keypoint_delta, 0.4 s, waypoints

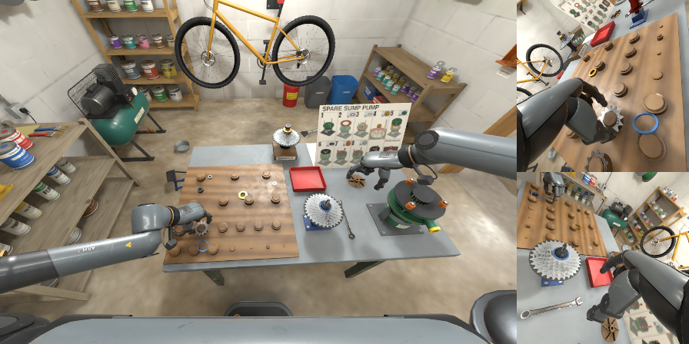R 357 499 377, 1 100 0, -80 1 61, 50, tips 16 1 124, 28 91 125, 6 44 75, -13 40 66. L -218 657 285, -1 100 0, -68 0 -73, 28, tips 17 -16 124, 26 -76 125, 6 -43 75, -13 -40 66. Base. Head 0 50. Camera 707, 0 77 64, 100 0 0

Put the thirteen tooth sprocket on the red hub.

R500500500497500503504500497t500501500i500500500m500500500r500500500 L500508500504501504498501497t500495500i500500500m500500500r500500500 B500500500 E500500
